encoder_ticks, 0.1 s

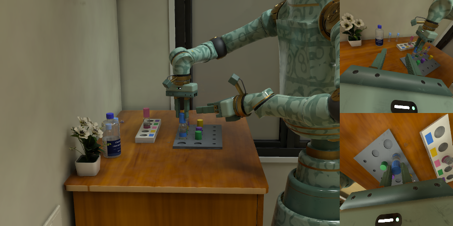R joints 67 37 -74 96 -149 109 142, 485 -180 106, -1 1 -100, 86 -51 -1, 24. L joints 37 54 -72 128 -24 -30 -93, 439 75 192, 70 -69 -20, -70 -71 0, 52. Torso joints 312. Base. Camera 667 1384 520, -8 -96 -25, -100 9 -2
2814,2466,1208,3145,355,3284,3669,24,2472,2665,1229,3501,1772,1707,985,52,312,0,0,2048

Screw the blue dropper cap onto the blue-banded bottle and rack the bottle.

2879,2473,1175,3159,401,3298,3504,14,2471,2664,1230,3500,1771,1707,985,52,312,0,0,2048
